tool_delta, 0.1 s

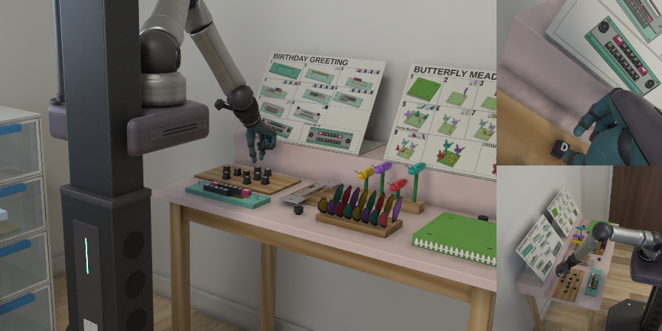R 39 528 1987, 0 100 0, 60 0 80, 9, tips 15 30 124, 15 65 126, 7 43 74, -10 41 66, -21 39 59. Base. Camera 589, 0 27 96, 100 -2 0

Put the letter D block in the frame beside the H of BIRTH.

R500499514499500499500t500501500i500499500m500500500r500500500l500500500 B500500500
